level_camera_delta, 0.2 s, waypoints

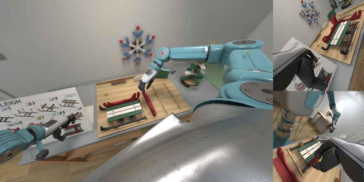R 58 454 375, -7 100 -4, -82 -8 -56, 18, tips 15 30 124, 24 63 125, 6 63 125. L -337 487 134, 1 100 0, -18 0 -98, 27, tips 16 -18 107, 16 -76 108, 6 -43 74. Base. Head -35 52. Camera 653, 0 79 62, 100 0 0

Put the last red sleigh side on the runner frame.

R518531503500519499500t500500500i500500500m500499500 L500500500t500500501i499500500m500500500 B500500500
